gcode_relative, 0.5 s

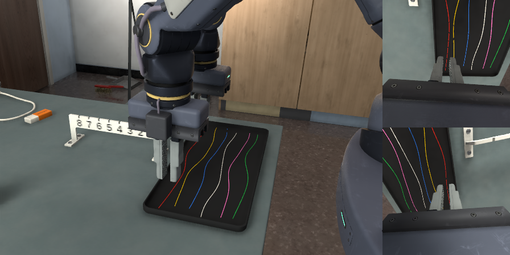R 459 -78 896, 0 -1 -100, 100 -10 0, 11. L 456 112 896, 0 0 -100, -100 7 0, 12. Base. Camera 287 592 1215, 24 -87 -43, -96 -28 2

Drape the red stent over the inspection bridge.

T1 G91 G1 X0.0 Y0.0 Z-1.0
T2 G91 G1 X-0.1 Y0.0 Z-0.6 A0.0 B0.0 C0.0 S11.9
